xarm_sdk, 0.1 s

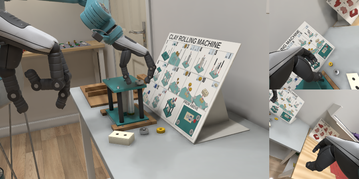R 448 -302 263, 0 0 -100, 97 26 0, 24, tips 15 19 125, 15 74 125, 6 43 74. L 502 157 168, 1 -1 -100, -95 -30 0, 40, tips 15 -20 124, 24 -74 126, 6 -75 125. Base. Camera 668 -664 393, -20 93 -29, 98 19 -8
right.set_servo_cartesian([448.0, -302.3, 262.9, 179.9, -0.1, 104.8])
right.set_gripper_position(217)
right.move_thumb(14.9, 19.4, 124.7)
right.move_index(15.4, 74.4, 125.3)
right.move_middle(6.1, 43.4, 74.1)
left.set_servo_cartesian([501.9, 157.3, 168.2, -179.8, -0.9, -72.5])
left.set_gripper_position(353)
left.move_thumb(15.4, -19.6, 124.1)
left.move_index(23.7, -74.3, 125.5)
left.move_middle(5.9, -74.7, 125.3)
base.move(0.0, 0.0, 0.0)

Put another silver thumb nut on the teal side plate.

right.set_servo_cartesian([448.1, -302.5, 262.6, 179.9, -0.2, 104.8])
right.set_gripper_position(219)
right.move_thumb(15.0, 19.1, 124.7)
right.move_middle(6.5, 44.0, 74.2)
left.set_servo_cartesian([502.0, 153.5, 165.0, -180.2, -0.7, -63.4])
left.set_gripper_position(352)
left.move_thumb(15.5, -19.3, 124.1)
left.move_index(23.7, -74.4, 125.5)
left.move_middle(5.9, -74.8, 125.2)
base.move(0.0, 0.1, 0.0)
